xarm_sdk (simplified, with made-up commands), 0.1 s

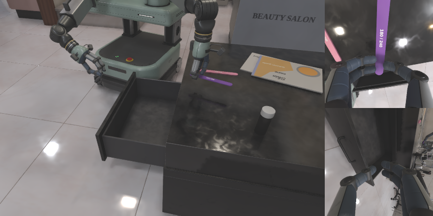R 601 157 411, -3 81 -59, -3 59 81, 11, tips 0 -15 146, 12 14 147, -12 14 147. L 550 603 486, 0 0 -100, 100 -2 0, 13, tips 0 17 129, 12 -13 130, -12 -13 130. Camera 1281 804 944, -69 -33 -64, -44 90 1
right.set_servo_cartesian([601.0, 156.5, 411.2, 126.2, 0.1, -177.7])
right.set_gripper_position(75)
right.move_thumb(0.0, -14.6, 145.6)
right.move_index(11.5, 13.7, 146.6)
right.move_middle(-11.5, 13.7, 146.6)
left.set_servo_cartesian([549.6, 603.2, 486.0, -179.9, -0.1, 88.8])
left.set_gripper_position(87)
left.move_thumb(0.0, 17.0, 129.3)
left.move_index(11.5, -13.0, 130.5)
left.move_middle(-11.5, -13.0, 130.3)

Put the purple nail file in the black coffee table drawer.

right.set_servo_cartesian([601.0, 156.4, 411.3, 126.2, 0.1, -177.7])
right.set_gripper_position(15)
right.move_thumb(0.0, -9.5, 145.5)
right.move_index(11.5, 8.7, 146.6)
right.move_middle(-11.5, 8.7, 146.6)
left.set_servo_cartesian([578.1, 540.5, 490.8, -179.9, 0.0, 78.3])
left.set_gripper_position(0)
left.move_thumb(0.0, 14.2, 127.9)
left.move_index(11.5, -10.5, 129.4)
left.move_middle(-11.5, -10.6, 129.3)
